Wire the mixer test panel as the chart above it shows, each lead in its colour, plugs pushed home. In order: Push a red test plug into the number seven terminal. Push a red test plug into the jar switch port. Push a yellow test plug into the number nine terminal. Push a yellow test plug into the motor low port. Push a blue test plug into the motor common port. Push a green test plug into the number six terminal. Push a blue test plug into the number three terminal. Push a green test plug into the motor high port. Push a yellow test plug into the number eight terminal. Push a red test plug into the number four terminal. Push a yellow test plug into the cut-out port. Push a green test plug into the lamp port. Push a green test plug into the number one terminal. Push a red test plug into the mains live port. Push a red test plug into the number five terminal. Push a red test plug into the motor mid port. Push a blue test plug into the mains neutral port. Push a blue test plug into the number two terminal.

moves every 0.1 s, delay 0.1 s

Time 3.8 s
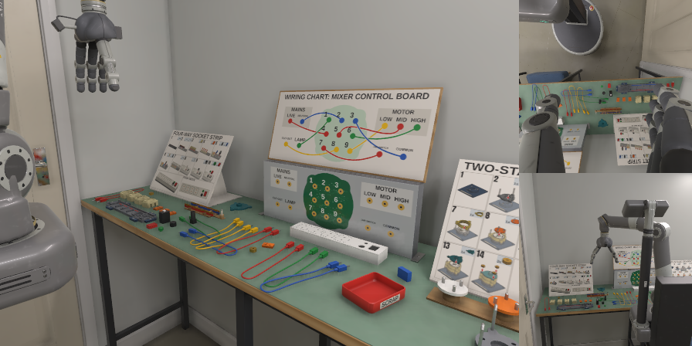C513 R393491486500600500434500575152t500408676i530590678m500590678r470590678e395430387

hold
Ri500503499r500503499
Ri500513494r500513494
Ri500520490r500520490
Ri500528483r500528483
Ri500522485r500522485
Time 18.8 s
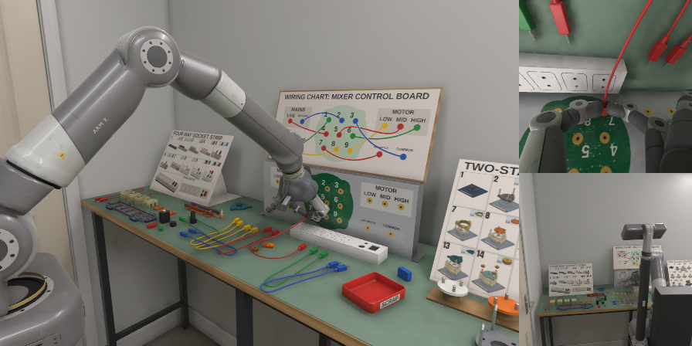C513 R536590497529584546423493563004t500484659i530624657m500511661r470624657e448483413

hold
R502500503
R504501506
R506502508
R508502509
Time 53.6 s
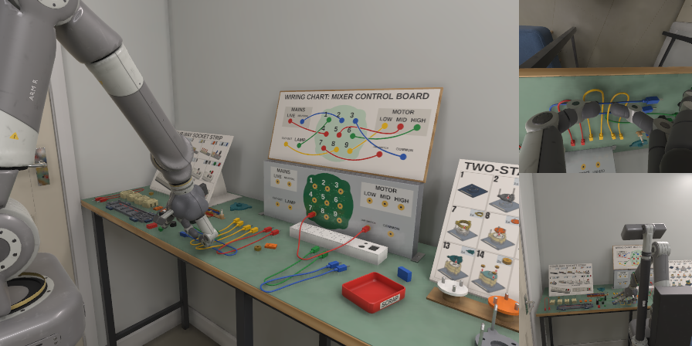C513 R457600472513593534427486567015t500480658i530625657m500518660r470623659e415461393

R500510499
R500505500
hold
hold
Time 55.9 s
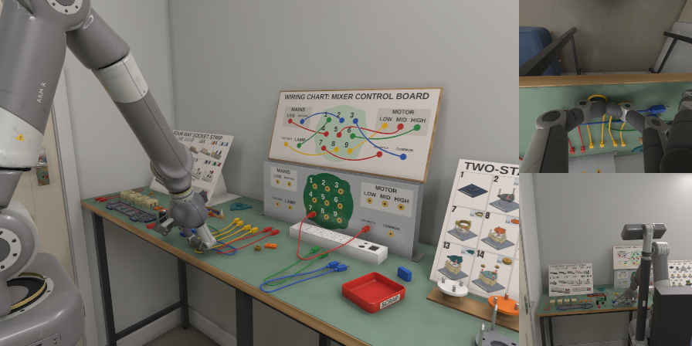C513 R457603471513593534427486567000t500490659i530621660m500507661r470617664e416461394

R499485499498499501500i500492506r500494504
R499478498497496502500i500492506r500495503
R499474496495494503500i500492506r500495503
R500473496494494503500i500492505r500492505
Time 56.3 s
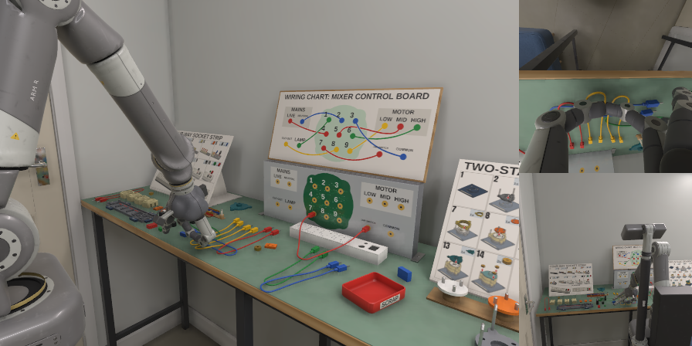C513 R456595470510594531425487564000t500490659i530613667m500507661r470610668e412459389

R499474495493493504500i500494504r500492505
R499474495493491504500t500505497i500499501m500493495r500495503
R501473495493489504500i500500499r500500499
R501473495492487504500i500503498r500502498
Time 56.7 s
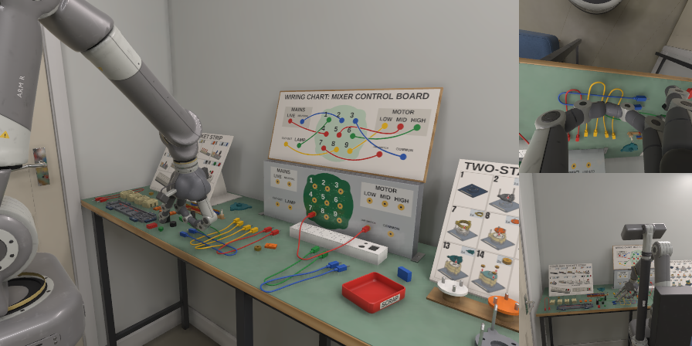C513 R456584468502597523418489556000t500490659i530608671m500508661r470603673e409458386

R501475495492485504500t500506496i500502498m500490494r500500499
R501478496493484503500t500507496i500497501m500489493r500498501
R502479496493484502500i500496502r500496502
R503481497493484502500t500507496i500494503r500496502
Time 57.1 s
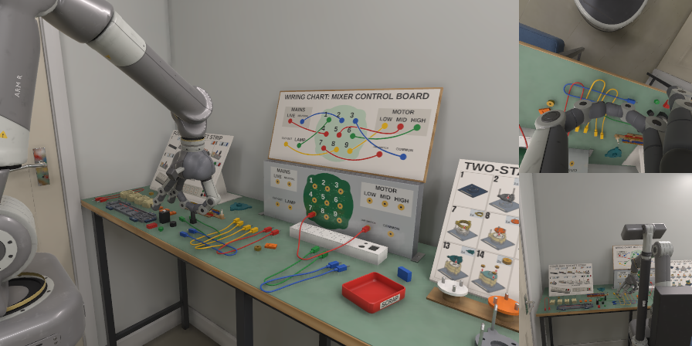C513 R456573466494599512407490536000t500490658i530606671m500508661r470602672e409459386

R503482498494484501500i500493504m500488493
R503483498495484501500r500497502
R502483498495484501500i500495502
R503484499495484500500
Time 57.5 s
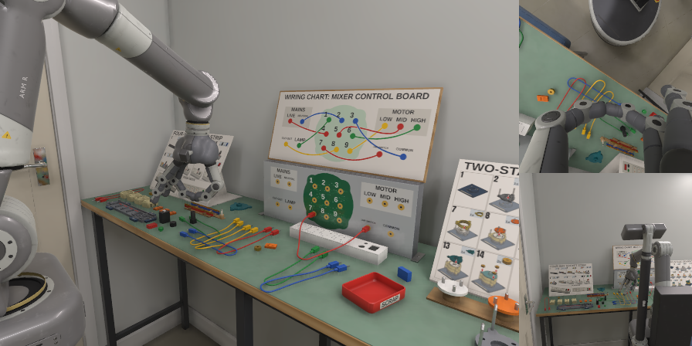C513 R457565464491600502401491513000t500490658i530599674m500508661r470599674e411459388

R504484500495483500500
R504484500495483500500
R504485500495484500500
R503486500495484499500
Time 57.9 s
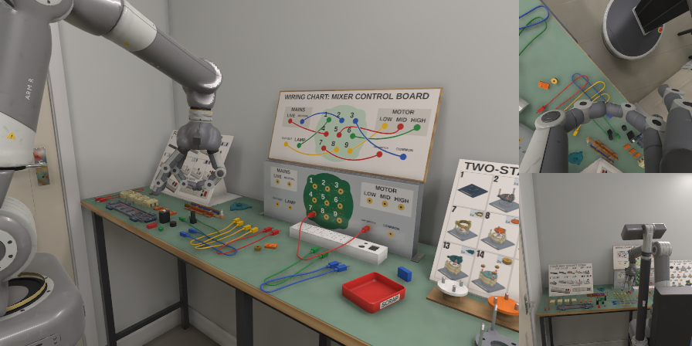C513 R459556464492599491402491485000t500490658i530597675m500508661r470598675e413460390

R503486500495484499500
R504486500496485499500
R504489500497488499500
R501494500498494499500
